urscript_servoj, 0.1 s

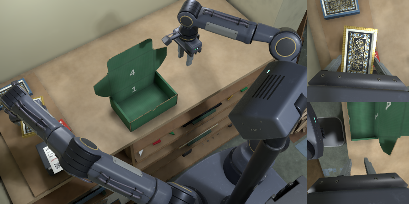R joints 5 27 41 76 -34 94 -57, 471 -138 234, 0 0 -100, 100 3 0, 38. L joints 27 43 17 46 -23 74 -31, 625 446 118, 25 -7 -97, -27 -96 0, 96. Torso joints 424. Base. Camera -183 433 1239, 46 -30 -83, -55 -83 -1
servoj([0.0879, 0.4731, 0.7110, 1.3301, -0.5914, 1.6448, -0.9932]) # right
rq_move(166) # right
servoj([0.4647, 0.7504, 0.2949, 0.8076, -0.4056, 1.2923, -0.5436]) # left
rq_move(33) # left
set_torso([0.424])
set_base([0.000, 0.000, 0.0000])

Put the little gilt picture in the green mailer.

servoj([0.4962, 0.6619, 0.3376, 0.9796, -0.3908, 1.2497, -0.6641]) # left
rq_move(44) # left
set_base([0.000, 0.000, 0.0001])
